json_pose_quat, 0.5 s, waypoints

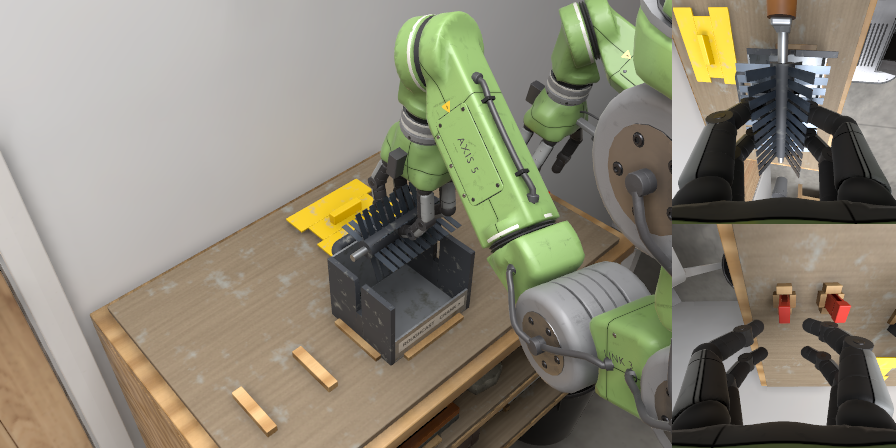R 456 -185 114, 18 -1 -98, -1 100 -1, 42, tips 18 -29 146, 18 29 147, -18 29 147, -18 -29 147. L 447 102 192, 15 1 -99, -99 -1 -15, 12, tips 18 11 145, 18 -17 146, -18 -17 146, -18 11 146. Base. Camera -48 595 812, 59 -45 -67, -64 -77 -5
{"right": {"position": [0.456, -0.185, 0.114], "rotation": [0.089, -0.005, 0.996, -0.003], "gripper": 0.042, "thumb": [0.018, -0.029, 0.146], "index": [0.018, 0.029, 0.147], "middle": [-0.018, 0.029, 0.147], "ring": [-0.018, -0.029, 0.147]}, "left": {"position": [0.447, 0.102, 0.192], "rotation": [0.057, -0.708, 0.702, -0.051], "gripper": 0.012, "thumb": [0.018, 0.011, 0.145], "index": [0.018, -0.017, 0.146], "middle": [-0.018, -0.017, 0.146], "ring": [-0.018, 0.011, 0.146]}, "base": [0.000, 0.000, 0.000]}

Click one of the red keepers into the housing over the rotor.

{"right": {"position": [0.457, -0.185, 0.087], "rotation": [0.088, -0.009, 0.996, 0.002], "gripper": 0.030, "thumb": [0.018, -0.023, 0.146], "index": [0.018, 0.021, 0.147], "middle": [-0.018, 0.021, 0.147], "ring": [-0.018, -0.021, 0.147]}, "left": {"position": [0.445, 0.104, 0.167], "rotation": [0.052, -0.705, 0.706, -0.036], "gripper": 0.000, "thumb": [0.018, -0.012, 0.132], "index": [0.018, 0.020, 0.124], "middle": [-0.018, 0.020, 0.124], "ring": [-0.018, -0.024, 0.122]}}
